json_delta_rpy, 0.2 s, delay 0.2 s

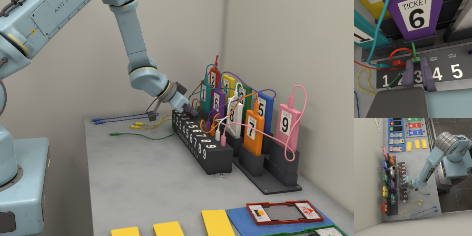R 599 281 888, 78 -1 -62, -1 -100 -1, 14. Base. Camera 254 -732 1212, 27 91 -31, 96 -27 3

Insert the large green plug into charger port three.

{"arm": {"position": {"x": 0.0, "y": 0.3, "z": 10.4}, "grip": 0.00}}
